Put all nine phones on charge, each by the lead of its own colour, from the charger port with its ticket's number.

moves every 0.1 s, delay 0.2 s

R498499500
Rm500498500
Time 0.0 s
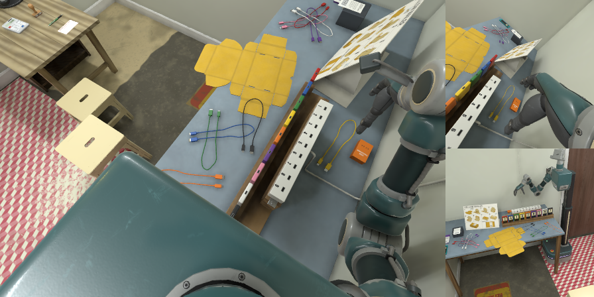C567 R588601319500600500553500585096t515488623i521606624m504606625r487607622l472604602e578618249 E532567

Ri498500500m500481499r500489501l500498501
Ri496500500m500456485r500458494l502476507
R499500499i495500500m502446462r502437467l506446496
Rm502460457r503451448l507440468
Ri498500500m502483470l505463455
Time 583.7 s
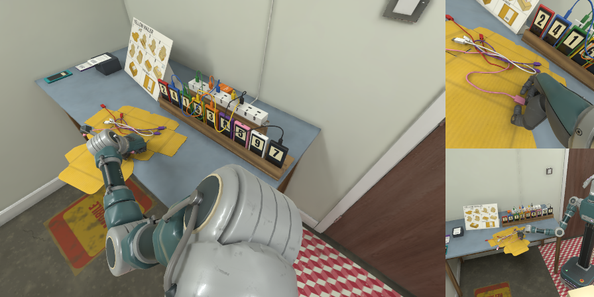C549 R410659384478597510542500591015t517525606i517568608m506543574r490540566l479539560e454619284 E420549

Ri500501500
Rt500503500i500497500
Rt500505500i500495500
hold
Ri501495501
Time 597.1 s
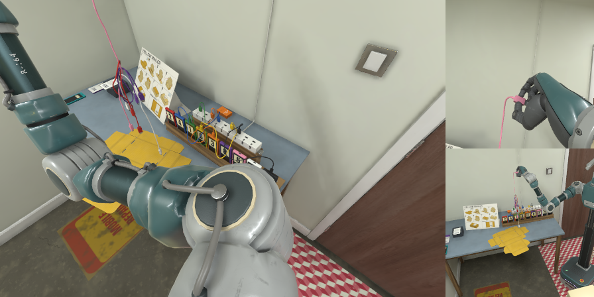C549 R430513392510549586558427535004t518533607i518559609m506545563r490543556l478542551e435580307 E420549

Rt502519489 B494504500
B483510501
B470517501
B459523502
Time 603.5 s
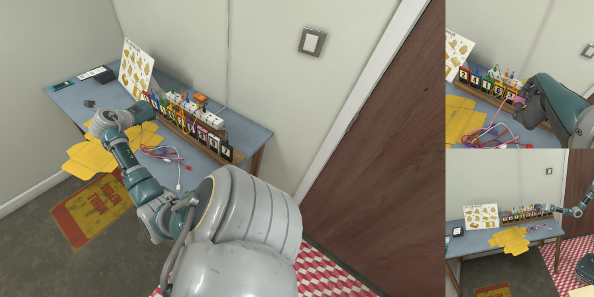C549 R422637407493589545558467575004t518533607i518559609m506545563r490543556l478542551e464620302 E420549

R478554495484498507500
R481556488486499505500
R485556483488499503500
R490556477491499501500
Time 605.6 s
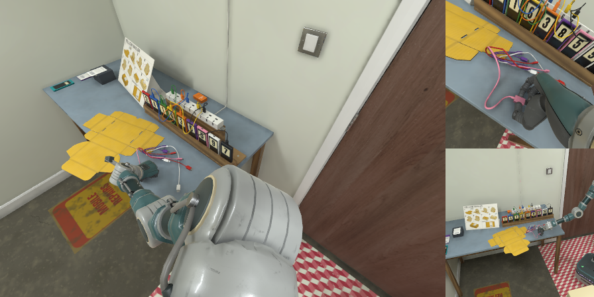C549 R414699383482598512554500584004t518532607i519559609m506545562r490543556l478542551e465622299 E420549

hold
hold
Rt500504498i500494497
Rt499500500i500499500
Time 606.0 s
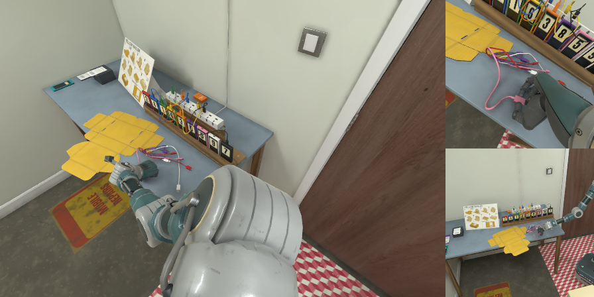C549 R414698383482598512554500584004t518532607i519559609m506545562r490543556l478542551e465622299 E420549

Rt500499500i500501500
Rt500498500i500502500
Rt500497500i500502499
Rt500497500i500503500
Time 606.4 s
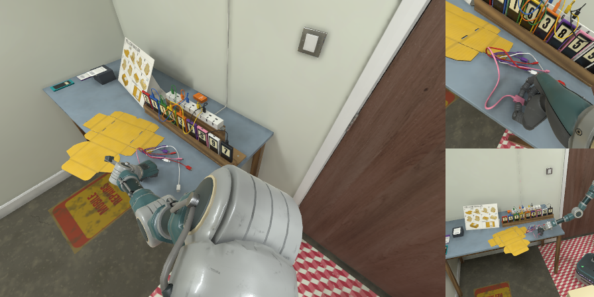C549 R414698383482598512554500584006t518531607i519560609m506545562r490543556l478542551e465622299 E420549

Rt499492500i499509499m500499504r500498504l501498502
Rt499489500i498512499m500499506l500499502
Rt499493500m500500506r500498507l500499504
Rt500498499m500500506l501499503
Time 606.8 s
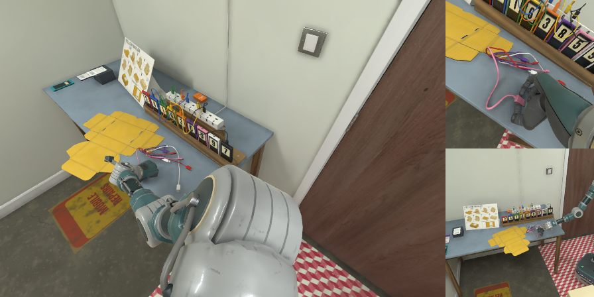C549 R414699383482598512554500584019t517523607i518569608m506544566r490541559l478541552e465622299 E420549

Ri499501500m500500505r500500504l502498504
Rm500499505r500500502l501499503
R501493498r500500502l500500504
R500484498r500500502l500500502
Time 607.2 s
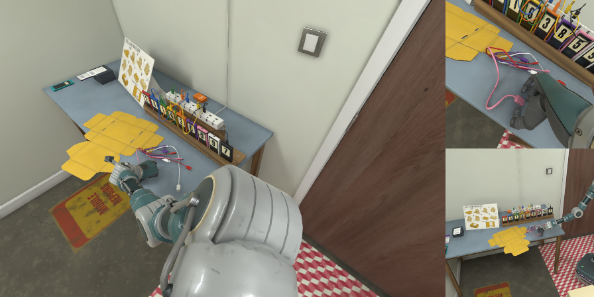C549 R414698383482598512554500584023t517520606i517574608m506544573r490541564l479539557e465622299 E420549

R497474498
R493465498
R489458499
R486455498
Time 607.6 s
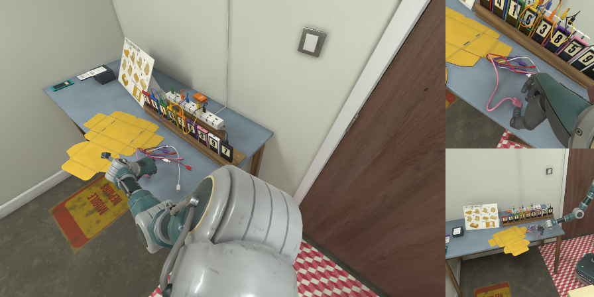C549 R412689383482598512554500584023t517521606i516573608m506543574r490541566l479539559e464623295 E420549

R485455498
R486460498
R488466498
R491473498
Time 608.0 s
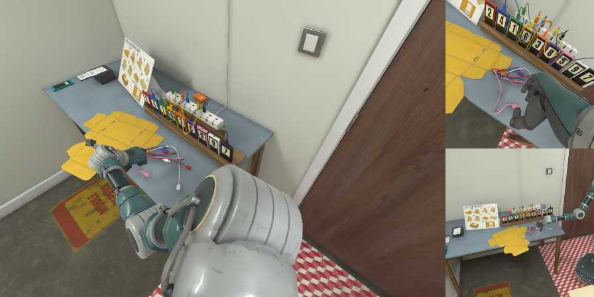C549 R406671382482598512554500584023t517521606i516573608m506543574r490541566l479539559e460621293 E420549

R495481499
R499490499
hold
hold
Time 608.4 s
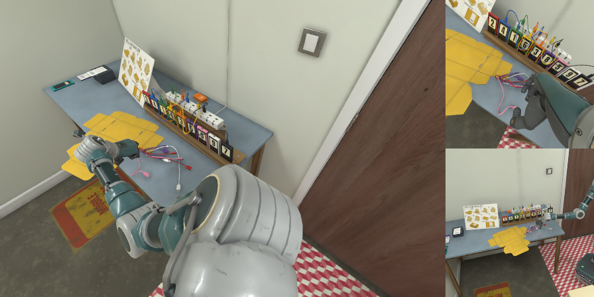C549 R403663382482598512554500584023t517521606i516573608m506543574r490541566l479539559e457619293 E420549

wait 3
R501500499
hold
R501500499
hold
hold
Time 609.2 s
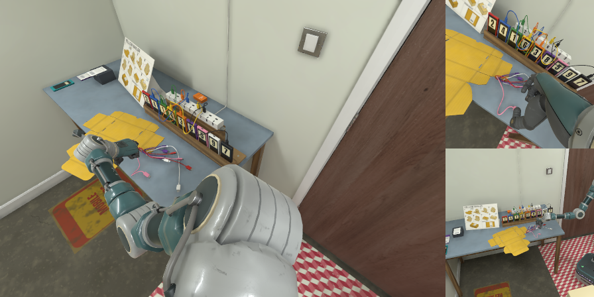C549 R403664382482598512554500584023t517521606i516573608m506543574r490541566l479539559e457619293 E420549

R510502502498500496500t500503500i500497500
R520505506495500493500t500502500i501498499
R531509510494500492500t500508498i501492497m500500498r500500498l500500499
R538513512495500492500t500503500i500497500m500500501r500499500l500500501
R546516515495500492500t500505499i501494499m500500499r500500499l500500499
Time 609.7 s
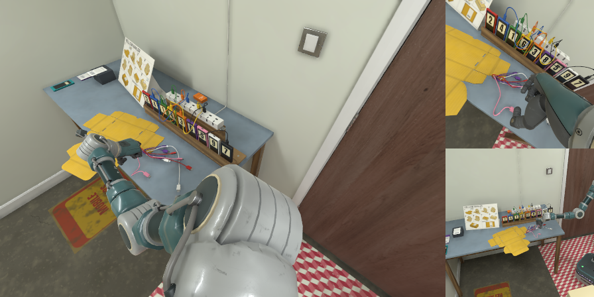C549 R407665383487599509554500584020t517522606i517571608m506543574r490541566l479539559e458618295 E420549

R551517516495500492500t500497501i500501501m500500501r500500501l500500501
R554518517496500493500t500501500i500497500
R553518517496500493500t500498501i499503501
R550517516495500492500
